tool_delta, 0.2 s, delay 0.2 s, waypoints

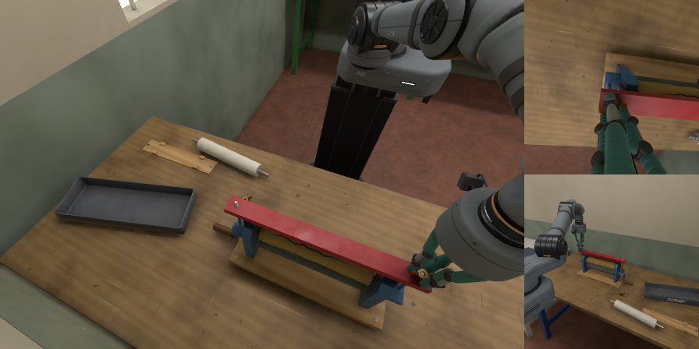R 276 463 126, 0 100 0, -89 0 -45, 18. Base. Camera 690, -2 80 60, 100 2 0

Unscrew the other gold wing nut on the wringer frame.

R502502500500500464538 B500499500
